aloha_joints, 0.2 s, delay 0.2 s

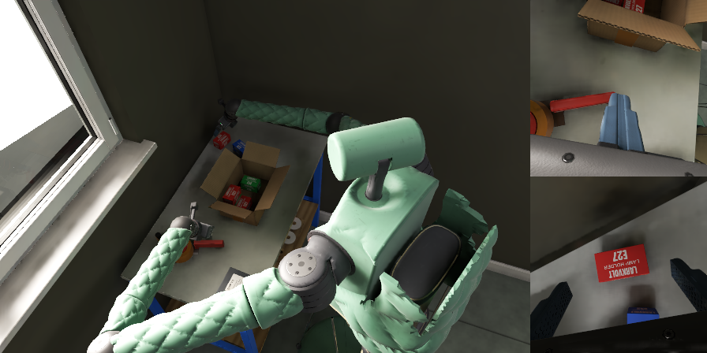R joints 56 31 -56 63 48 -60 21, 1062 -305 137, 49 6 -87, 10 -100 -1, 110. L joints 73 61 -99 121 82 -41 -13, 636 172 195, 13 -56 -82, -94 -33 8, 0. Torso joints 908. Base. Camera -194 612 1597, 46 -43 -77, -74 -67 -7
[1.276, 1.066, -1.720, 2.110, 1.427, -0.710, -0.221, 0.00, 0.976, 0.537, -0.980, 1.107, 0.833, -1.052, 0.375, 1.00, 0.908, 0.000, 0.000, 0.000]

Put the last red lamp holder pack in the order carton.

[1.276, 1.066, -1.720, 2.111, 1.427, -0.710, -0.221, 0.00, 0.943, 0.508, -0.988, 1.048, 0.800, -0.993, 0.397, 1.00, 0.907, 0.000, 0.000, 0.000]
